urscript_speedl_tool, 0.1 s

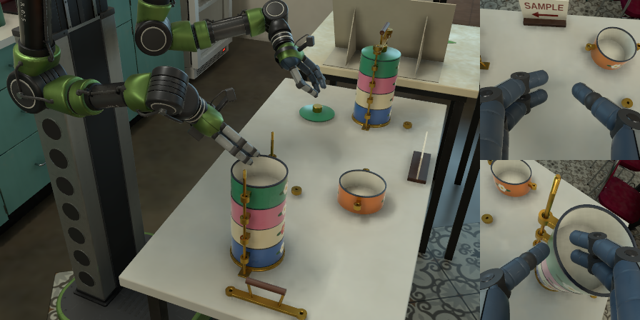R 16 604 943, 75 65 -11, 16 -34 -93, 21, tips 0 -20 145, 12 19 146, -12 18 146. L 209 627 1311, 63 71 -31, -43 0 -90, 25, tips 0 22 146, 12 -21 146, -12 -21 147. Base. Camera 842, 0 55 84, 100 0 0

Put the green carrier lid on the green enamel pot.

speedl(in_tool([0.076, 0.172, -0.080, -0.11, -0.08, 0.24]), a=5) # right
rq_move(211) # right
set_thumb([0.000, 0.000, 0.000]) # right
set_index([0.000, 0.000, 0.000]) # right
set_middle([0.000, 0.000, 0.000]) # right
speedl(in_tool([-0.051, -0.099, 0.019, 0.19, -0.15, -0.31]), a=5) # left
rq_move(163) # left
set_thumb([0.000, 0.000, 0.000]) # left
set_index([0.000, 0.000, 0.000]) # left
set_middle([0.000, 0.000, 0.000]) # left
set_base([0.000, 0.000, 0.00])
